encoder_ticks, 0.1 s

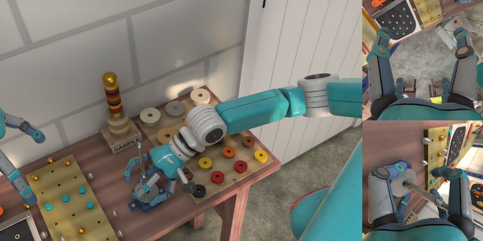R joints 45 29 -53 97 53 -46 44, 493 19 50, 35 71 -62, 82 9 57, 61, tips 0 -44 123, 30 0 122, 0 30 122, -46 0 123. L joints 118 58 -93 76 -60 98 -50, 507 249 374, 0 0 -100, 0 -100 0, 126, tips 0 73 123, 73 0 123, 0 -73 123, -73 0 123. Torso joints 441. Camera 109 336 819, 42 -52 -74, -79 -61 -2
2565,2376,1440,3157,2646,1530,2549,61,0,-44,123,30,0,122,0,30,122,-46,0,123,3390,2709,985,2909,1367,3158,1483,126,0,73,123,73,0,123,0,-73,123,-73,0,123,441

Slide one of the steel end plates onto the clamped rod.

2563,2373,1438,3152,2644,1533,2546,55,0,-44,122,24,0,120,0,24,120,-46,0,122,3390,2709,985,2908,1367,3158,1483,126,0,73,123,73,0,123,0,-73,123,-73,0,123,441
